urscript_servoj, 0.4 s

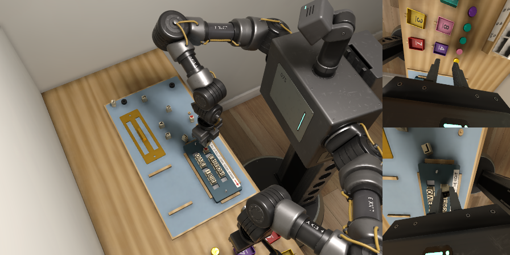R joints 109 9 -113 128 -64 4 92, 379 -89 905, 0 0 -100, -91 -41 0, 16. L joints 128 49 -122 128 -74 18 83, 420 331 998, 0 0 -100, 99 13 0, 31. Torso joints 695. Base. Camera 655 539 2061, -18 -51 -84, -94 34 -1
servoj([1.9006, 0.1640, -1.9647, 2.2341, -1.1120, 0.0618, 1.5999]) # right
rq_move(218) # right
servoj([2.2324, 0.8497, -2.1249, 2.2411, -1.2843, 0.3081, 1.4499]) # left
rq_move(184) # left
set_torso([0.695])
set_base([0.000, 0.000, 0.0000])

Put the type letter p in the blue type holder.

servoj([1.8704, 0.0924, -1.9425, 2.1678, -1.1242, 0.0630, 1.8838]) # right
rq_move(255) # right
set_base([0.000, 0.000, 0.0003])
